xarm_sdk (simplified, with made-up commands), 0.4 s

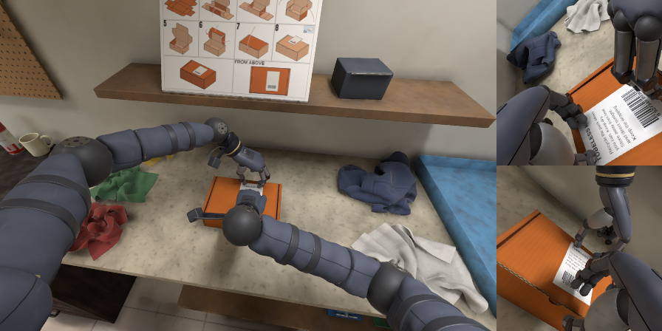R 463 67 927, 15 0 -99, 99 0 15, 33, tips 15 23 124, 24 72 125, 6 70 125, -10 40 66, -21 39 60. L 596 64 916, 2 -1 -100, 1 100 -1, 35, tips 15 -22 124, 23 -72 125, 6 -72 125, -10 -40 66, -21 -39 60. Base. Head 8 45. Camera 129 11 1463, 70 10 -71, 14 -99 0
right.set_servo_cartesian([462.9, 67.1, 927.1, 171.3, 0.0, 89.9])
right.set_gripper_position(295)
right.move_thumb(15.2, 22.9, 124.0)
right.move_index(23.5, 72.2, 125.4)
right.move_middle(6.2, 70.2, 125.2)
right.move_ring(-9.8, 40.1, 66.0)
right.move_little(-21.0, 38.8, 59.8)
left.set_servo_cartesian([596.3, 64.5, 915.5, -179.3, 1.2, 179.7])
left.set_gripper_position(312)
left.move_thumb(15.5, -21.8, 124.3)
left.move_index(23.4, -71.9, 124.8)
left.move_middle(6.1, -72.3, 125.2)
left.move_ring(-10.0, -40.2, 66.3)
left.move_little(-21.5, -39.0, 59.8)
base.move(0.0, 0.0, 0.0)
head.move(8.1, 44.9)

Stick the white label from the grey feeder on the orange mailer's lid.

right.set_servo_cartesian([424.0, 67.5, 905.7, 142.2, -0.6, 94.7])
right.set_gripper_position(159)
right.move_thumb(15.2, 31.0, 124.0)
right.move_index(23.6, 62.4, 125.5)
right.move_middle(6.2, 63.4, 125.2)
right.move_ring(-9.8, 40.0, 66.0)
right.move_little(-20.7, 38.8, 59.8)
left.set_servo_cartesian([594.2, 66.9, 908.4, -179.2, 3.2, 179.2])
left.set_gripper_position(346)
left.move_thumb(15.5, -17.8, 125.3)
left.move_index(23.4, -72.4, 125.3)
left.move_middle(6.8, -72.2, 125.6)
left.move_little(-21.2, -39.1, 60.0)
